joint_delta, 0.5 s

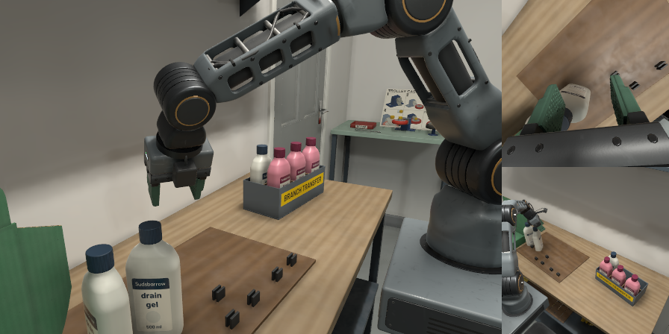R joints -40 30 88 -33 58 92, 518 269 244, 38 -28 -88, -58 -81 0, 60. Torso joints 583. Base. Camera 132 711 456, 46 -84 -28, -88 -48 0

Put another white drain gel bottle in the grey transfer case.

R436622307494663645500 B500500500
